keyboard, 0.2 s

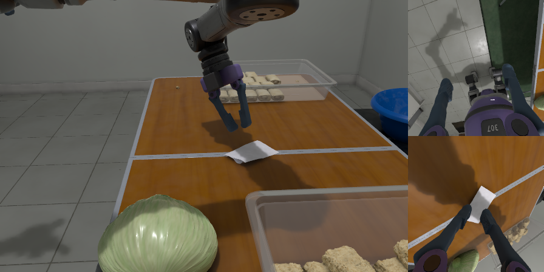R 72 313 709, 35 88 -33, 75 -47 -47, 20. L -520 84 867, 0 100 0, 100 0 5, 100. Camera 370, -1 44 90, 100 2 0

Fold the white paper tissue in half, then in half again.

R> d3 r5 s3 i1 q8 j3
